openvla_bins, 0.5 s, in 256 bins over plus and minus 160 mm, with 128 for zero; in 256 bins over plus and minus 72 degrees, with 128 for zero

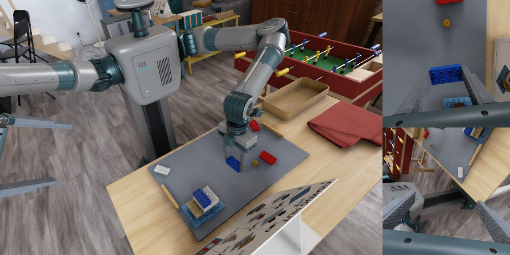R -313 61 505, 42 6 91, -32 94 9, 128. L 161 129 800, 10 75 66, 62 47 -63, 62. Camera 732, -10 -75 -65

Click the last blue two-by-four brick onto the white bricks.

128 128 128 128 128 128 255 69 177 90 129 132 132 99
